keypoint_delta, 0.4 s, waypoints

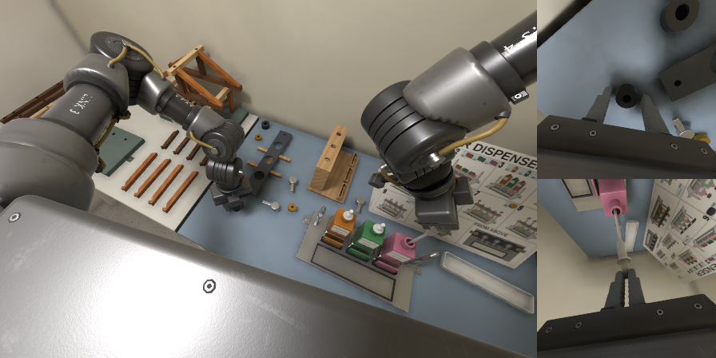R 345 395 150, 66 71 -24, 33 1 94, 8. L -108 654 305, 0 100 0, 95 0 33, 48. Base. Camera 677, 0 85 53, 100 0 0

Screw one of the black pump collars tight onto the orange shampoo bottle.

R500553500503500508498500494 L501507500500500500500500500 B500500500
